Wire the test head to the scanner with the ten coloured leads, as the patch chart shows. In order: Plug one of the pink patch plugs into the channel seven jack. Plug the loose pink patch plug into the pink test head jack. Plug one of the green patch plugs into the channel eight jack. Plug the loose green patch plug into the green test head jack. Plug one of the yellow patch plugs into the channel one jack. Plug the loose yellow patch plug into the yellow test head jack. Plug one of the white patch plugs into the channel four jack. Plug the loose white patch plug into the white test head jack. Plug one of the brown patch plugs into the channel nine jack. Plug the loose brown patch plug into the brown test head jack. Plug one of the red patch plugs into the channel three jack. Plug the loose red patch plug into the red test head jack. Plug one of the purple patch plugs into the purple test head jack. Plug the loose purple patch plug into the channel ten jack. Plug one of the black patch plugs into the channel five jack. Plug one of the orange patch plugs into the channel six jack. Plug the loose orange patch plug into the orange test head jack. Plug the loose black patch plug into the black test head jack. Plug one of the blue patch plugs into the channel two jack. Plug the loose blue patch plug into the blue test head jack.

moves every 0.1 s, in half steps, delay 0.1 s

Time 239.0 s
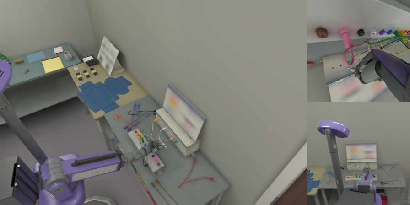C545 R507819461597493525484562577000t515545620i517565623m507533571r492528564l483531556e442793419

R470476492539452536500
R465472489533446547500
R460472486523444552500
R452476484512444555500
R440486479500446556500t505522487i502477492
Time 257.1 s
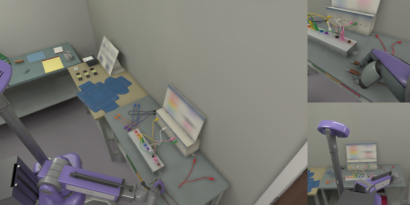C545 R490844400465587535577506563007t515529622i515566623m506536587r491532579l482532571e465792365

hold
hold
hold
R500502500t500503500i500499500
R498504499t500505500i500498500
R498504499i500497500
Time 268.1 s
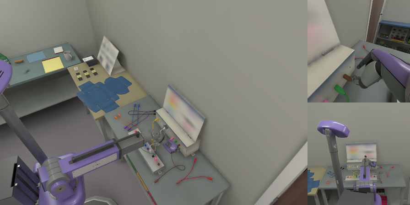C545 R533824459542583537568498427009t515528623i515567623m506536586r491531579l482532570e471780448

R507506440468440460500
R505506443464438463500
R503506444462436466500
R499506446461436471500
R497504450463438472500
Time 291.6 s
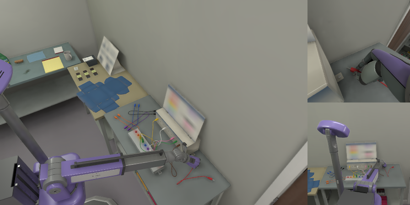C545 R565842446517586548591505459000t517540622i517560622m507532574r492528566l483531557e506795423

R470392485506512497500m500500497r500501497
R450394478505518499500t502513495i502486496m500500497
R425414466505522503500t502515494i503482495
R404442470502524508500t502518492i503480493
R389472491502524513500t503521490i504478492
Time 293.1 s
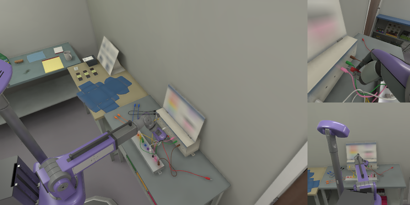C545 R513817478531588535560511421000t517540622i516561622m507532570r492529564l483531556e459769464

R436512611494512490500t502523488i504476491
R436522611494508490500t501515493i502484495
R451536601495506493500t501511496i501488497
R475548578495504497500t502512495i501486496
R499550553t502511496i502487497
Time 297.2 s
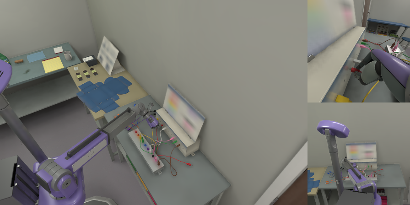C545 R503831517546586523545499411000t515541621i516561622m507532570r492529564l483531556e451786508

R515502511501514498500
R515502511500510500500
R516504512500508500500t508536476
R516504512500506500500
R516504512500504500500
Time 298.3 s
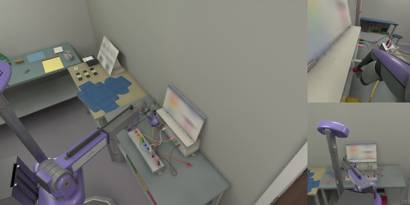C545 R505831519549586517533499406000t510545619i516564622m507532569r492529564l483531556e455786515

R503506499502482501500t500499500i500499500r500500499l500500499
R501506498502476501500i500501500r499500500l499500500
R501504498500476500500i500501500r499500500l500500501
Rt500500499i499500500r500500501l500500501
R500500496501494498500t500499500i500499500r501500500l501500500
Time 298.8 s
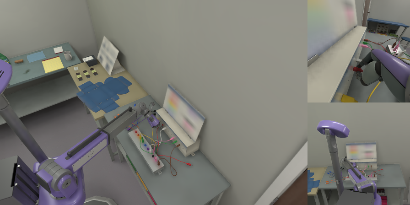C545 R505832519546586524547499412000t510543619i515567623m507532570r492529564l482531556e453786510

R499500497t500495500i500503500m500500501l501500501
Rt503487502i500505500m500500503r500500503l500500506
Rt505486502m500502511r499501510l500500509
Rt504491502i500501500m500501508l500499508
R498492496i500498500m500501508l500501507
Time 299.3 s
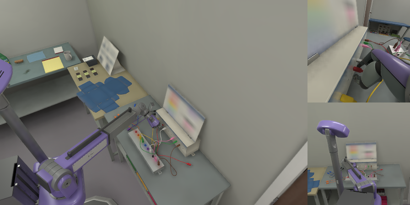C545 R505832519546585524548500412007t513530621i515571623m507533576r492529571l483531563e452786509

R492480493t501500501i500497500m499501506r499501503l500501505
R492464482502500501500i500497500r500501503
R494446462503502499500i500497500r500501502
R512440435504508500500m500501503r500501501l500501502
R533446408504514500500i500499500m500501502l500501502
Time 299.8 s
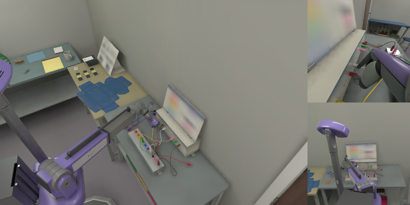C545 R504826516546585525547500412007t515529622i515567623m506534584r492531577l482531568e451781505

R553462389505520503500m500501502
R559478382503522506500m500502502
R563486379502522508500
R564492382502522508500m500501501
R563496379502524508500
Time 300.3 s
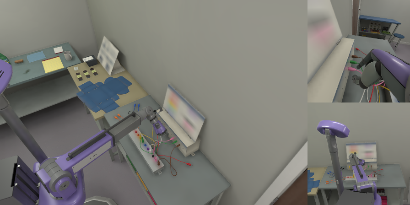C545 R517818486546587521531506405007t515529622i515566623m506536587r492532578l482532570e463772485

R562502381501524510500
R562508381501524510500
R561518383499522509500
R558534388498522511500
R555552398497520512500
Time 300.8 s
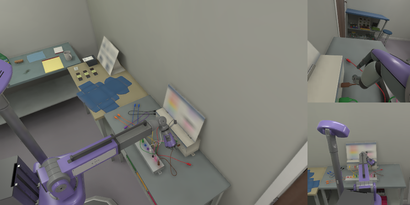C545 R533820456541590513511509401007t515529622i515566623m506536587r492532578l482532570e483771464

R552564415497518512500
R545568438496512511500
R535562463498508508500
R523546484
R512524495
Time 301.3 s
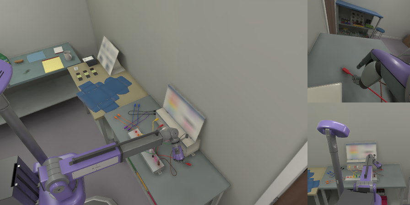C545 R544837440534594507499508400007t515529622i515566623m506536587r492532578l482532570e501783453

hold
R499500497500500500500
hold
hold
R503500499
R508502498
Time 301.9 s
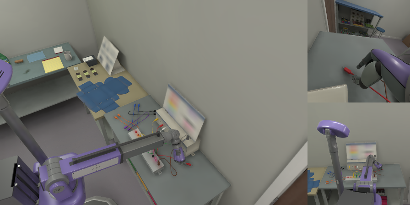C545 R545839440534594506499507400007t515529622i515566623m506536587r492532578l482532570e503786453

R516508496
R523514497500498500500
R524520498
R520522498
R511518497
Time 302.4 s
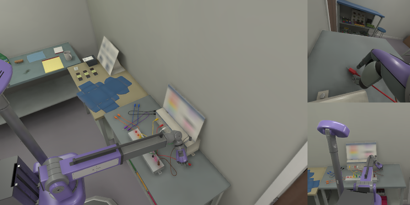C545 R550842440534594507500507400007t515529622i515566623m506536587r492532578l482532570e508789453

R504512498
hold
hold
R498498499
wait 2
R499500497t500503500i500496499
R499502497t500505500i500495499
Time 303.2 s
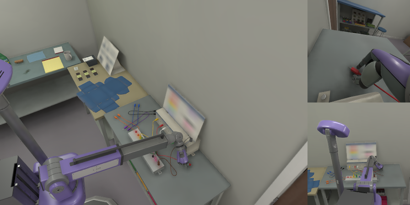C545 R551845440534594507500507400007t515529622i515566623m506536587r492532578l482532570e509792453

R499504497i500497500
R498504499t500504500i500501500
Rt500504500
Rt500504500i500498500
R498498496t500504500i500496499
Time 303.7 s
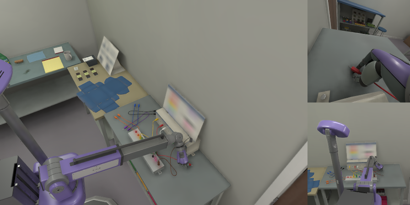C545 R552847440534594507500507400000t515535622i516564622m506536587r492532578l482532570e509793453

Rt500504500i501495499
Rt501504498
Rt502515494i502486497m500499496r500499497l501500498
Rt503524488i504477492m500498496r500499496l501499496
R498496499t503522489i504477492m500498496r500499496
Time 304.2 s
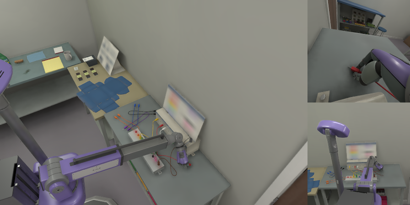C545 R551847439534594507500507400000t515538622i516561622m506536586r492531578l482532569e509793452

Rt502513495i502486496m500498496r500499496l501499496
Rt503509496i500489497m500498496r500499496l502500496
Rm501498496r500499496
Ri501489497m501499496r500499496l501500496
Rt502511496m500499496r500499496l500499496
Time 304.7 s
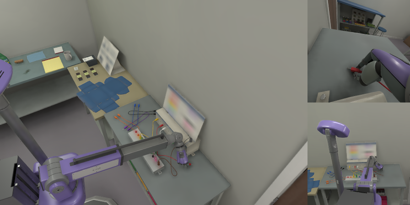C545 R551846440534594507500507400000t515538621i516560622m506534581r492530572l484531563e509793453

Rm500499496r500499496
R499490497m500499496r500499496l500500497
R499480497m500499496r500500496
R498458499502498501500t503511496m500499496r500500496
R498432499502492504500
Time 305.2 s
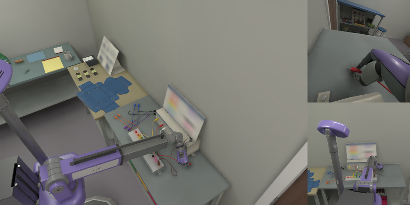C545 R551845439534594507500507400000t515538621i516560622m507532575r492528567l483531557e509792453

R496406500508484509500m500500497r500500497
R496388500514474515500
R495378501516464521500
R495376501516456523500m500501499
R488384509518448524500t503514494i502487496
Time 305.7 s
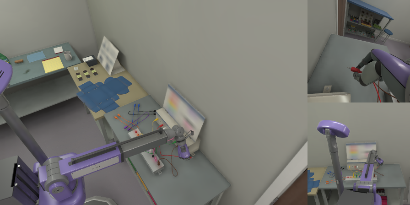C545 R550822441522596519515516402000t515538621i516560622m507532571r492528564l483531556e509769447

R479396520519442523500t503516493i502484495
R468412532519436523500t503519492i503481494
R459432543517432522500t503521490i503479492
R453448549517428522500t504523489i504476491
R447464555518426520500t504524488i505475490
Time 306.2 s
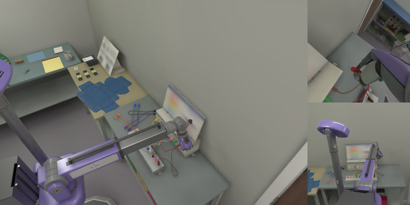C545 R544799447492593535551534421000t515539621i516560622m507533570r492528564l483531556e508744439

R445478556519426518500
R445488558519424516500
R446494557520422514500
R446498557521422512500
R446500557524424510500
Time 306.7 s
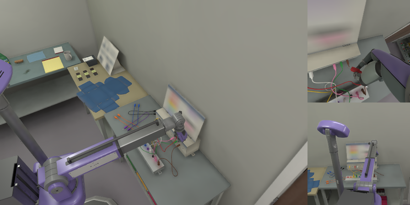C545 R529792462452583529581554478000t515539621i516559622m507533570r492528564l483531556e506739440

R446500557525424508500
R447502552531424506500
R451502548535426507500
R453502545540426507500
R456502544542430504500
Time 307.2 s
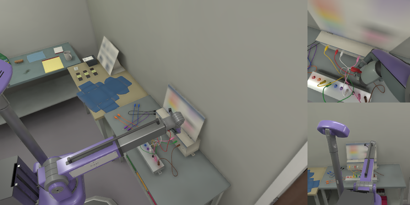C545 R515792475435575509570556545000t515539621i516559622m507533570r492528564l483531556e507742444

R453502545544432500500
R451500545546434497500
R441500554540438486500
R429498563530444471500
R419496568512458456500
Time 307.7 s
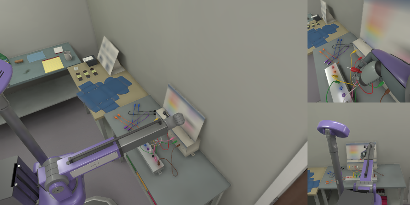C545 R504792487436576497529529591000t515539621i516559622m507533570r492528564l483531556e508749450

R415496566492478442500
R417496558478496434500t504521490i504479492
R420496551475506428500t503518492i503482494
R422498543479510425500t504521491i504479493
R419498536484506424500t504523489i504476491
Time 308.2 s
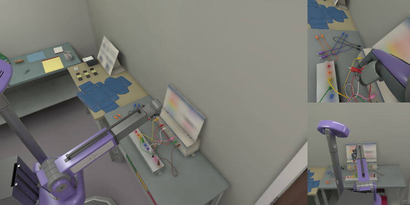C545 R485793503481596480524524594000t515539621i516560622m507533570r492528564l483531556e473741469

R412500528489498424500t504523488i502474489
R402500517492490426500t507523488
R396506504495480430500t510523488
R390516490496474435500
R403538483494470443500i503476491
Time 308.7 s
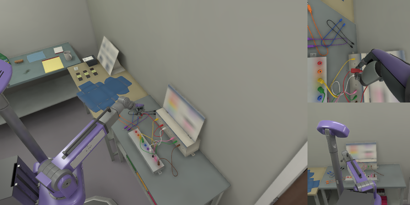C545 R465793509542586472533514593000t513539621i518559622m507533570r492528564l483531556e425746475

R431564483489470452500
R461588491483474462500
R488600497482478471500
R503602502484484479500
R510594503492490491500t502524488
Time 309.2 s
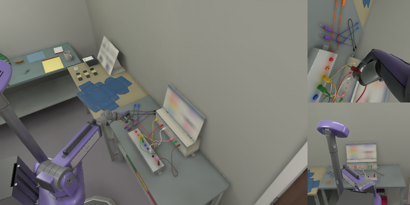C545 R451806507576561479516513598000t519539621i516559622m507533570r492528564l483531556e401769467

R510576503497496498500
R508552502
R506528501
Rt500517492i503483494
Rt498510496i501491497m500500499
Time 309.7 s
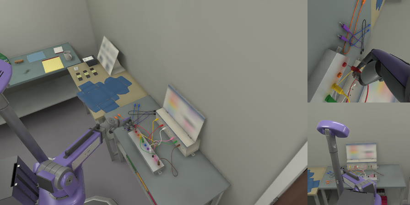C545 R453826508582554481511518598000t519538621i516559622m507533570r492528564l483531556e402784469

hold
R499498497t500509497i502489497
hold
hold
R502500497505500496500
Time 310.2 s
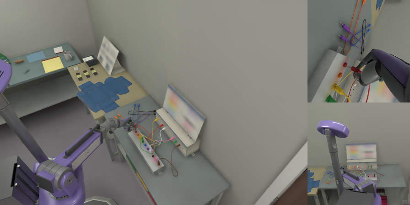C545 R453826508582554481511518598000t516538621i516560622m507533570r492528564l483531556e402784469

R505500496510500494500
R505502496511500493500
R503504495510500494500
R500506496507500495500
R499506497
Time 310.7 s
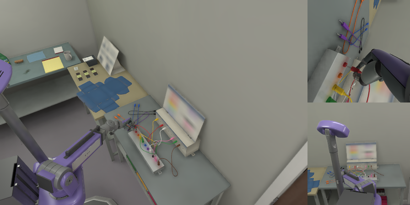C545 R454827508584552484512512599000t516538622i516560622m507533570r492528564l483531556e401787466

R500508500
R501510498
R501510498
R499508497
R499508497t501512495i502488497
